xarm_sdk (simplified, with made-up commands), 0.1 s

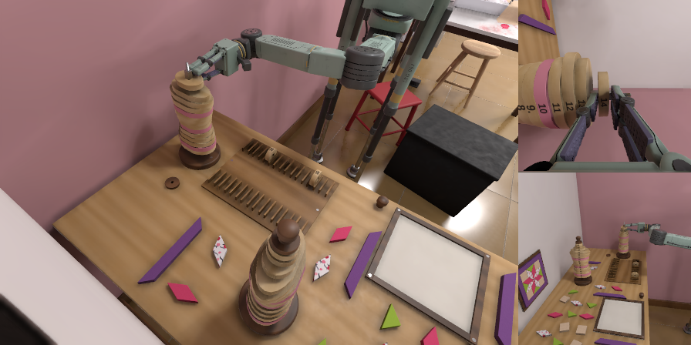R 742 -413 280, 98 -19 -1, 1 -1 100, 20. Base. Camera 1310 16 695, -61 -24 -76, -43 90 6
arm.set_servo_cartesian([742.4, -413.2, 280.0, 90.5, -0.3, 79.2])
arm.set_gripper_position(145)
base.move(0.0, 0.0, 0.0)

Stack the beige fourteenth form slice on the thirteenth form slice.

arm.set_servo_cartesian([738.3, -412.6, 280.0, 90.5, -0.3, 79.2])
arm.set_gripper_position(214)
base.move(0.2, 0.0, 0.0)
